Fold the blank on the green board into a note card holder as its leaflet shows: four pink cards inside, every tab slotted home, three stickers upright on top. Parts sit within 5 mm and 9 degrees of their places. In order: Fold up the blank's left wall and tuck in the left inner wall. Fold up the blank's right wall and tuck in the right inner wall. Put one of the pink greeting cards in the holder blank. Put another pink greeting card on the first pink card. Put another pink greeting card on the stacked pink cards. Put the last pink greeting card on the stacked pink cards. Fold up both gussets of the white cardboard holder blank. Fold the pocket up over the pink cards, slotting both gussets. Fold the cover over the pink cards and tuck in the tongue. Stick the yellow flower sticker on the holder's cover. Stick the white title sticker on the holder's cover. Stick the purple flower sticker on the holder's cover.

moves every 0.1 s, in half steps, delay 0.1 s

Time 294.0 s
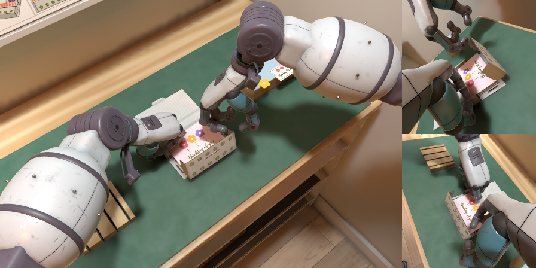C558 R518671361533590473411539523017t524532633i525584635m509555593e631637347 L477689361495599514422505438000t524457633i527432635m509445579e438608232

R504528502505500502500
R504520502
R505510502
hold
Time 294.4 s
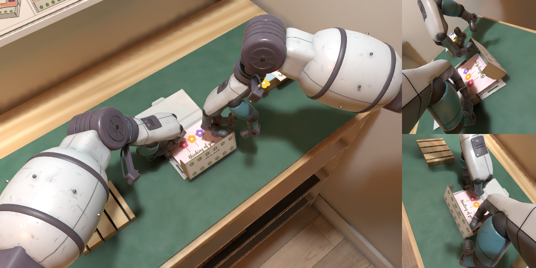C558 R519676361532592476410537524017t524532633i525584635m509555593e634638346 L477689361495599514422505438000t524457633i527432635m509445579e438608232

hold
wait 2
R501502503
R503502503
R503502503
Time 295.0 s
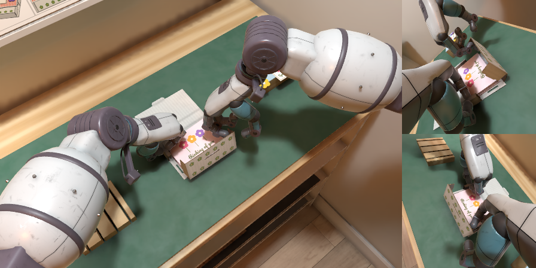C558 R520677361532592476410537524017t524532633i525584635m509555593e635638346 L477689361495599514422505438000t524457633i527432635m509445579e438608232

hold
hold
R499502502
R501502503
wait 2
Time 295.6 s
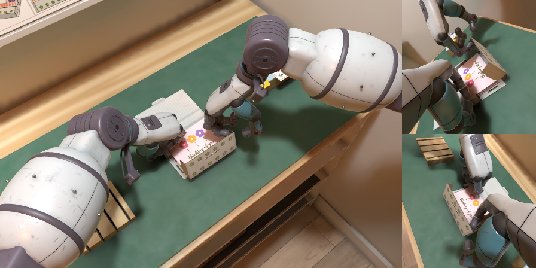C558 R520677362532592476410537524017t524532633i525584635m509555593e635638346 L477689361495599514422505438000t524457633i527432635m509445579e438608232

hold
R501502503
hold
hold
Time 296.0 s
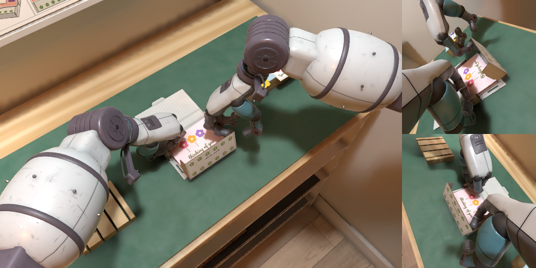C558 R520677362532592476410537524017t524532633i525584635m509555593e635638346 L477689361495599514422505438000t524457633i527432635m509445579e438608232

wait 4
Rt500497500i500503500
Rt500495500i500504500
Rt500496500
hold
hold
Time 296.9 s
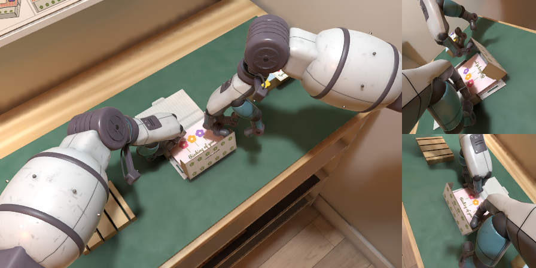C558 R520677362532592476410537524023t524528633i525588635m509555593e636638346 L477689361495599514422505438000t524457633i527432635m509445579e438608232

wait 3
R495498498t500501500
R488492492t500502500i500498500
R484474491494504499500i500498499m500500499
R483456490488510501500t500504499i500495499m500499497
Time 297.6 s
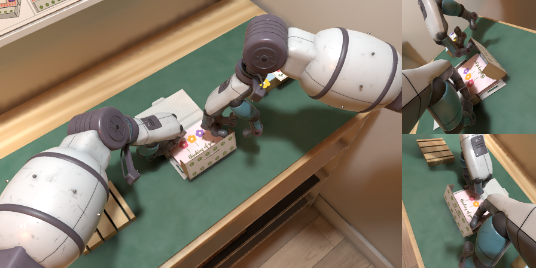C558 R519675361532592475410537524022t524529633i525587635m509555593e635638346 L477689361495599514422505438000t524457633i528432635m509445579e438608232

R483460479490526509500t500502500i500498500m500499500
R486480468496542518500t500502499i500498499m499500500
R494496460507550525500t500499501i500500501m500500502
R498502460515552531500t500499500i500499500
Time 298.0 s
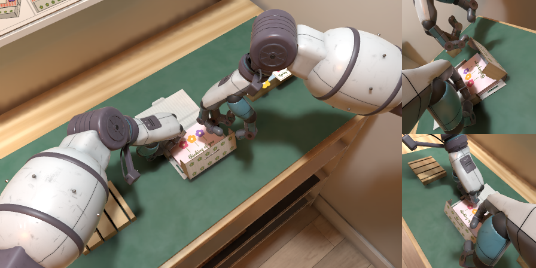C558 R515668355516593466415531543017t524532633i526584634m508554592e635641343 L477690361495599514422505438000t524457633i528432635m509445579e438608232

R502510461527550534500t500502499i500496499m500500498
R506516466535544535500t500501500i500501500m499500500
R509518469540536533500
R512520473543532532500i500502501m500500501
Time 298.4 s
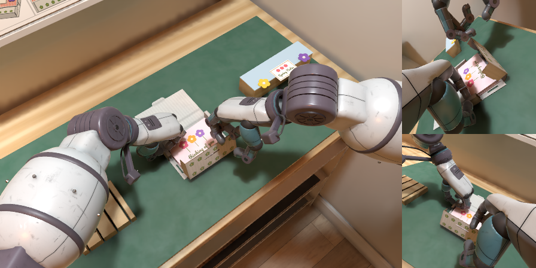C558 R514670348483597485432499573016t524532633i526583634m508554592e650651327 L477689361495599514422505438000t524457633i528432635m509445579e438608232

R520524474542528529500
R534532473541522527500
R528534482530514520500e555524402
R511534494517508512500e527512444
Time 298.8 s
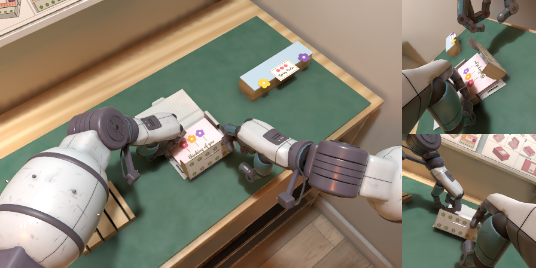C558 R519675344463591517450465579017t524532633i526584635m508554593e663661303 L477689361495599514422505438000t524457633i528432635m509445579e438608232

R498530505508504506500e507508470
R495530507507502503500
R493524510505500502500
R490518513505500502500
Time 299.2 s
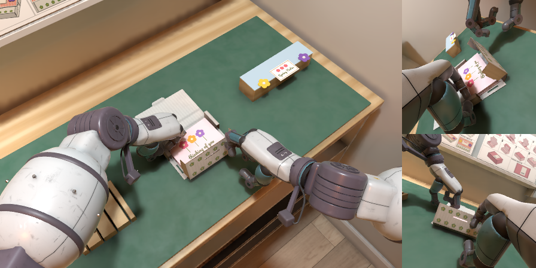C558 R519680345459588524454457578017t524532633i526584635m508554593e667663294 L477689361495599514422505438000t524457633i528432635m509445579e438608232

R487512518
R486512518503502503500
R487510520505502504500
R487512518505502504500
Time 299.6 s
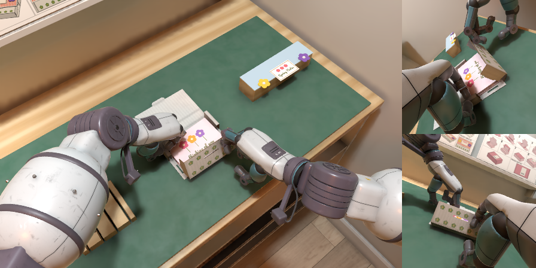C558 R516683349457586527455454577017t524532633i526584635m508554593e664664293 L477689361495599514422505438000t524457633i528432635m509445579e438608232

R487512518505502504500
R486512518505500504500i499501500
R486510518504500502500
R487506518500500500500
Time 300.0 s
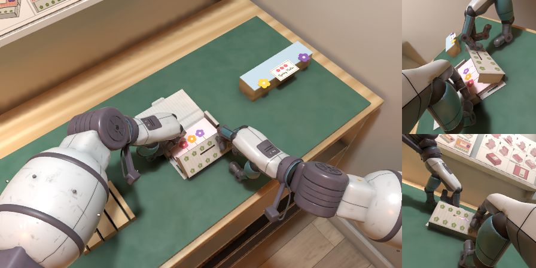C558 R513685353455584530457450575017t524532633i525584635m508554593e662666291 L477689361495599514422505438000t524457633i528432635m509445579e438608232

R488506517497500497500
R488506517e488494527
R489504515496500498500e491494525
R490502513496498498500e492496518
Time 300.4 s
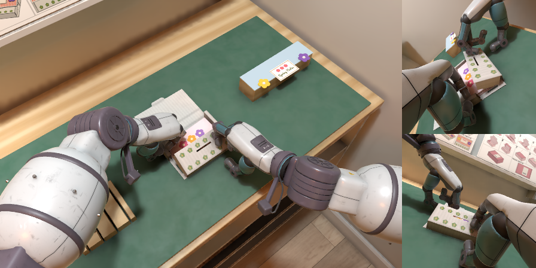C558 R511686356456585529456452576017t524532633i525584635m508554593e659666295 L477689361495599514422505438000t524457633i527432635m509445579e438608232

R492504512e492498514
R493502510496500498500
R493502510496500498500i499501501
R492500512
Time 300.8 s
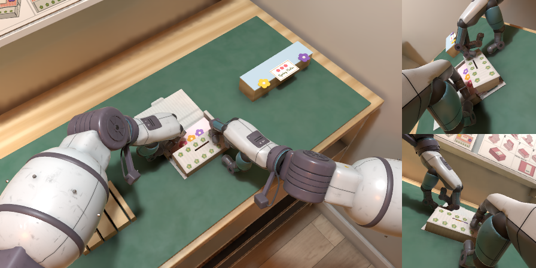C558 R509686358457586527455454577017t524532633i525584635m508554593e657665298 L477689361495599514422505438000t524457633i527432635m509445579e438608232

R493502510499500497500
R492502508497500497500
hold
hold
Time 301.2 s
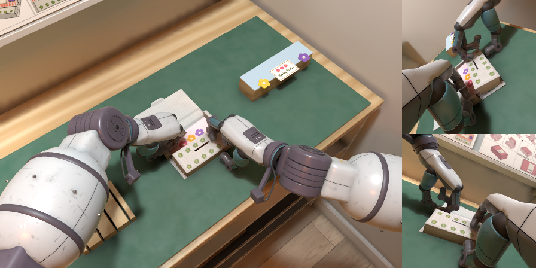C558 R508686360458587526455456577017t524532633i525585635m508554593e655665300 L477689361495599514422505438000t524457633i527432635m509445579e438608232

R499502502
hold
hold
R498504504496498498500
R499504502493498495500
